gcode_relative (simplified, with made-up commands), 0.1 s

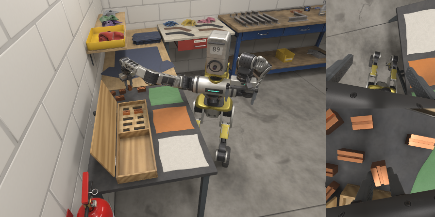R 105 -640 932, 0 0 -100, -80 61 0, 28. L 444 139 1168, 0 0 -100, 0 -100 0, 110. Base. Camera 1338 53 1793, -74 -26 -62, -29 96 -5

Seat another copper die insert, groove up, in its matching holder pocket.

T1 G91 G1 X10.4 Y2.3 Z0.3 A0.0 B0.0 C3.6 S17.5
